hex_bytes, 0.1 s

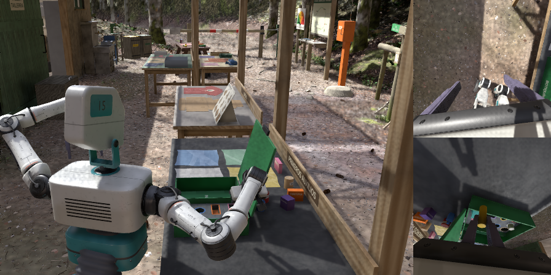R 135 756 1314, -14 81 57, -97 0 -25, 23. L -550 644 1613, 0 100 0, 96 0 28, 128. Base. Camera 903, 0 33 94, 100 -1 0

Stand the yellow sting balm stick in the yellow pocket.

76A8868687A07FD77BD70800800800800800800000800800800
